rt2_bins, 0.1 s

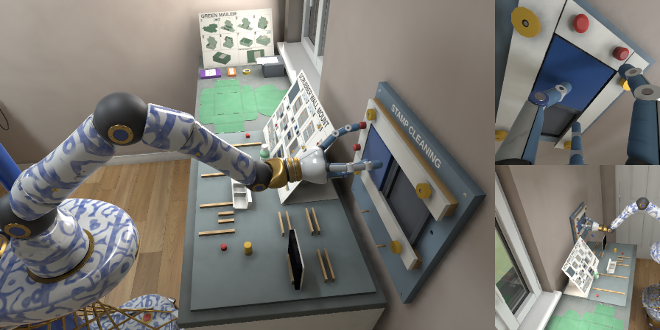R 822 51 316, 99 0 13, -13 0 99, 98, tips 0 -20 151, 66 36 147, -67 36 148. Base. Camera 528 -476 801, 3 74 -67, 100 -9 -4

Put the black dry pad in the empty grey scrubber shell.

0 113 125 123 127 133 129 84 128 131 127 128 129 127 128 129 127 128 128 128
